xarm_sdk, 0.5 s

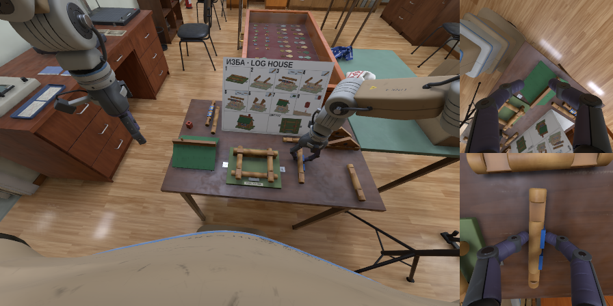R 449 -257 17, 0 0 -100, -10 -100 0, 21, tips 0 -19 146, 0 19 147. L 339 271 255, 0 0 -100, 76 65 0, 36, tips 0 26 146, 0 -26 146. Base. Head 5 57. Camera 90 7 576, 54 5 -84, 9 -100 0
right.set_servo_cartesian([448.8, -256.6, 16.6, 180.0, 0.1, -5.6])
right.set_gripper_position(143)
right.move_thumb(0.0, -19.0, 146.0)
right.move_index(0.0, 18.9, 146.9)
left.set_servo_cartesian([338.6, 271.1, 254.7, -179.8, 0.0, 130.2])
left.set_gripper_position(240)
left.move_thumb(0.0, 26.3, 145.7)
left.move_index(0.0, -26.0, 146.4)
base.move(0.0, 0.0, 0.0)
head.move(5.0, 57.0)

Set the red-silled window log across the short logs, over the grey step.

right.set_servo_cartesian([442.8, -245.9, 48.5, 180.3, 0.7, -13.5])
right.set_gripper_position(18)
right.move_thumb(0.0, 0.0, 137.1)
right.move_index(0.0, -10.6, 132.7)
left.set_servo_cartesian([338.5, 271.0, 254.7, -179.8, 0.0, 130.2])
left.set_gripper_position(239)
left.move_thumb(0.0, 26.4, 145.7)
left.move_index(0.0, -26.1, 146.3)
